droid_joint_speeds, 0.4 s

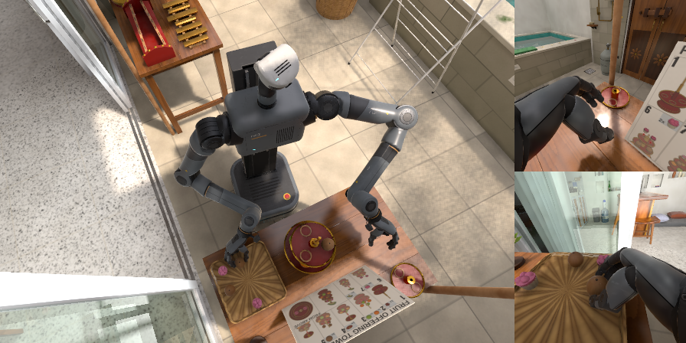R joints 0 37 -43 111 -27 -91 152, 502 -266 40, 65 1 -76, 3 -100 0, 37, tips 16 19 123, 26 73 124, 6 73 124, -13 40 63. L joints 48 79 -73 119 21 -72 154, 612 308 163, 53 -21 -82, -36 -93 0, 57, tips 17 -10 124, 27 -83 125, 6 -83 125, -13 -40 66. Torso joints 625. Base. Camera 616 -182 1335, -36 8 -93, 29 96 -3

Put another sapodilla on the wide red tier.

[0.13, 0.02, -0.04, 0.41, 0.09, -0.21, -0.36, 0.78, 0.000, 0.000, 0.000, 0.000, 0.000, 0.000, 0.000, 0.000, 0.000, 0.000, 0.000, -0.006, 0.00, 0.00, 0.00, 0.00, 0.01, 0.00, 0.00, 0.41, 0.000, 0.000, 0.000, 0.000, 0.000, 0.000, 0.000, 0.000, 0.000, 0.000, 0.000, 0.000, -0.002, 0.000, 0.000, 0.000]
